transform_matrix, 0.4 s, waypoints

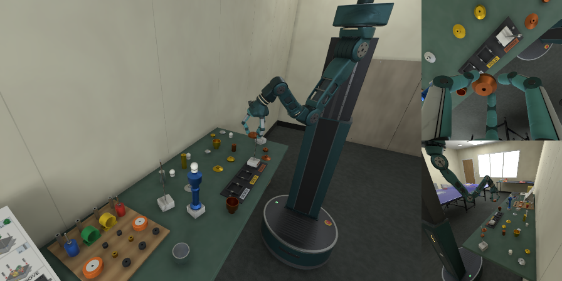R 402 -293 271, 1 0 -100, -28 96 0, 44, tips 0 -35 152, 19 11 149, -29 17 152. Base. Camera 1271 -8 697, -75 -47 -47, -53 85 1
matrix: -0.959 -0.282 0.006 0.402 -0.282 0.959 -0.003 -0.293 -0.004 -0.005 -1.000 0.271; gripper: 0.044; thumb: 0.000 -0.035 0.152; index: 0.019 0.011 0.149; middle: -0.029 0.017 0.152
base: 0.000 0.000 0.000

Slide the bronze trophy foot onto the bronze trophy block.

matrix: -0.959 -0.283 0.004 0.403 -0.283 0.959 -0.003 -0.293 -0.002 -0.004 -1.000 0.270; gripper: 0.029; thumb: 0.000 -0.026 0.150; middle: -0.016 0.011 0.148
base: -0.081 0.000 -0.005
